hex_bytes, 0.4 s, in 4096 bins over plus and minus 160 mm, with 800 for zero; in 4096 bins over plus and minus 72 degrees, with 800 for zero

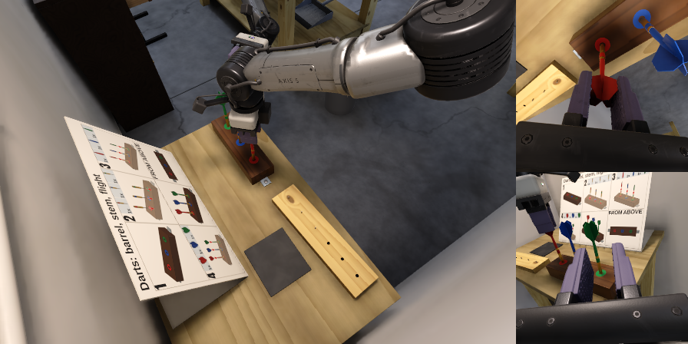R -93 546 683, -44 -15 -88, -89 0 45, 24. L -52 546 430, 0 100 0, 22 0 97, 25. Camera 702, -6 86 51, 100 6 0

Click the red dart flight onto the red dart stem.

800800800800800800BDB8048027F980080080093C
